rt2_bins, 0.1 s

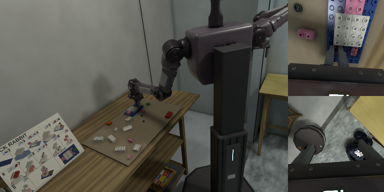R 367 -492 298, 0 0 -100, 0 -100 0, 110. L 487 447 37, 0 0 -100, 65 76 0, 9. Base. Camera -956 487 864, 89 -6 -46, -15 -98 -15

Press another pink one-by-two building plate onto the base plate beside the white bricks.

0 128 128 128 128 128 128 0 128 128 130 129 128 128 210 128 128 128
